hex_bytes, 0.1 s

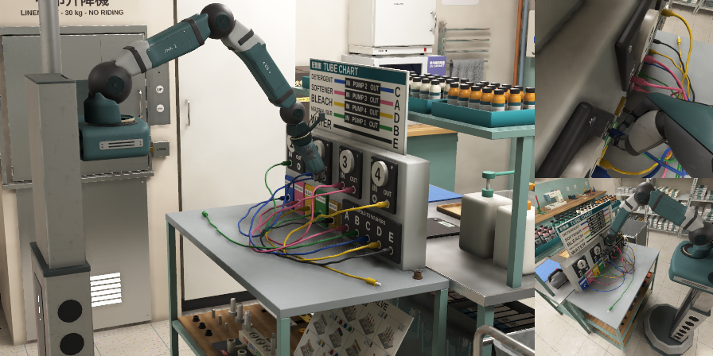R 157 524 2334, 16 68 71, 31 65 -69, 2, tips 16 35 124, 16 59 125, 6 45 63. Camera 707, 0 22 98, 100 0 0

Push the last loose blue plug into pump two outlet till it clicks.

7DA8037FC7F182E80CF038007E78047FD81F803800800800
